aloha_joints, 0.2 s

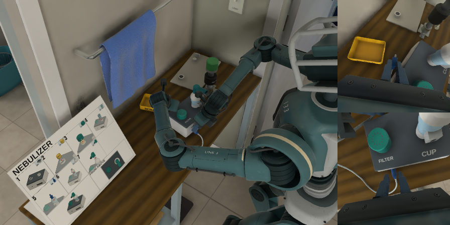R joints 84 10 -105 98 -118 72 100, 443 41 60, 32 8 -94, -6 -99 -11, 24. L joints 72 24 -86 67 -82 46 -35, 607 28 74, 24 -59 -77, -93 -37 0, 12. Torso joints 398. Base. Camera -74 859 1196, 43 -52 -74, -77 -64 1
[1.262, 0.426, -1.497, 1.169, -1.427, 0.801, -0.618, 0.11, 1.461, 0.179, -1.825, 1.715, -2.066, 1.250, 1.747, 0.22, 0.398, 0.000, 0.000, 0.000]

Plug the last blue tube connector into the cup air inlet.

[1.262, 0.426, -1.498, 1.170, -1.428, 0.800, -0.617, 0.06, 1.531, 0.200, -1.762, 1.772, -1.995, 1.304, 1.714, 0.22, 0.398, 0.000, 0.000, 0.000]
